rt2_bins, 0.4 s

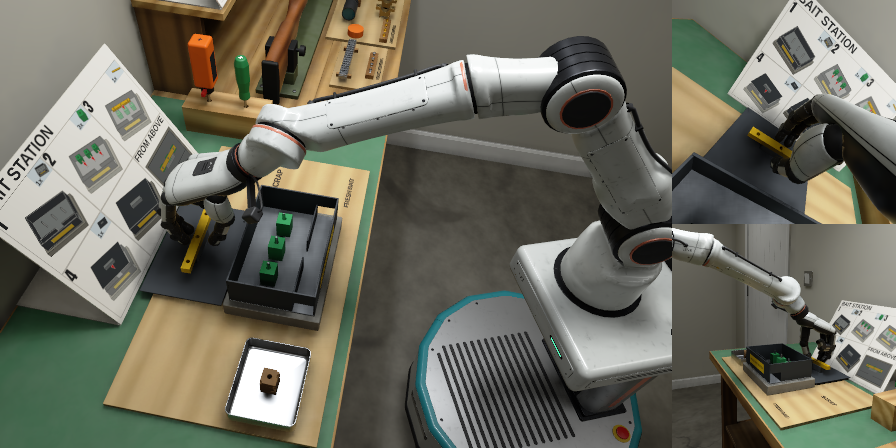R 817 -173 65, 7 -3 -100, 94 -34 7, 30, tips 21 41 177, 33 92 178, 9 92 178, -14 57 94, -31 55 85. Base. Camera 740 451 852, -17 -60 -78, -98 20 6

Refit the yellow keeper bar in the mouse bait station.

0 128 128 128 128 128 128 221 128 133 128 128 123 128 128 123 128 128 128 128 128 128 128 128 128 128
